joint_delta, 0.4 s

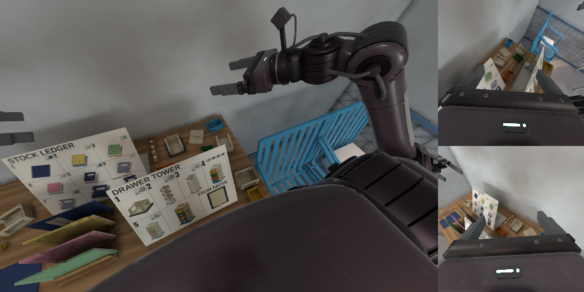R joints -6 59 44 140 -70 6 -87, 446 -227 523, 72 57 -40, 62 -79 -2, 110. L joints 95 72 -78 93 -64 43 -115, 541 246 492, 23 -79 -57, -92 -37 15, 110. Torso joints 871. Base. Camera 118 -33 770, 49 -26 -83, -47 -88 0

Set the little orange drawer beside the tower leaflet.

R498495508502495504499500 L500503502507501498504500 B485494436
